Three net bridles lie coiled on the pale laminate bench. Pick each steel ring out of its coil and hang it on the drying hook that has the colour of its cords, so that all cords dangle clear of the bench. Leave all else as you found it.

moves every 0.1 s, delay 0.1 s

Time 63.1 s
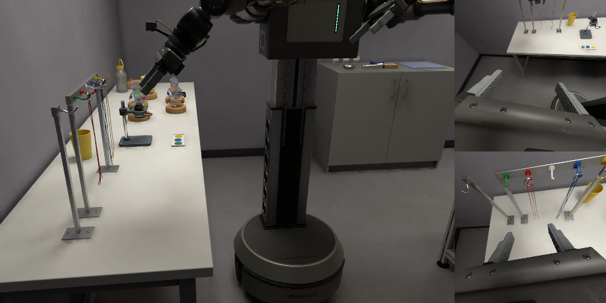C522 R443554492434573483474499596070e546485522 L599523528427562470487532594110e707498553

done
